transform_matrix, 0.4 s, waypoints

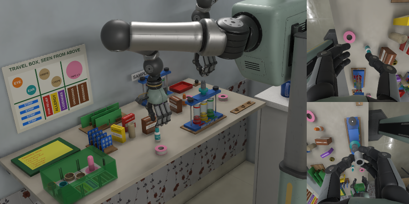R 383 -2 1160, -7 1 -100, -100 1 7, 17, tips 0 -16 146, 23 10 145, 0 19 148, -23 10 145. L 389 281 1033, 0 0 -100, 99 -10 0, 39, tips 0 28 145, 23 -27 146, 0 -28 146, -23 -27 147. Base. Camera -643 1193 1759, 68 -59 -42, -68 -73 -6
right matrix: -0.015 -0.997 -0.070 0.383 -1.000 0.015 0.006 -0.002 -0.005 0.071 -0.997 1.160; gripper: 0.017; thumb: 0.000 -0.016 0.146; index: 0.023 0.010 0.145; middle: 0.000 0.019 0.148; ring: -0.023 0.010 0.145
left matrix: 0.103 0.995 -0.002 0.389 0.995 -0.103 -0.004 0.281 -0.004 -0.002 -1.000 1.033; gripper: 0.039; thumb: 0.000 0.028 0.145; index: 0.023 -0.027 0.146; middle: 0.000 -0.028 0.146; ring: -0.023 -0.027 0.147
base: 0.000 0.000 0.000

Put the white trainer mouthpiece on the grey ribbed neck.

right matrix: -0.023 -0.994 -0.108 0.390 -1.000 0.022 0.010 -0.003 -0.007 0.108 -0.994 1.157; gripper: 0.002; thumb: 0.000 -0.010 0.143; middle: 0.000 0.009 0.144
left gripper: 0.038; thumb: 0.000 0.029 0.145; index: 0.023 -0.027 0.147
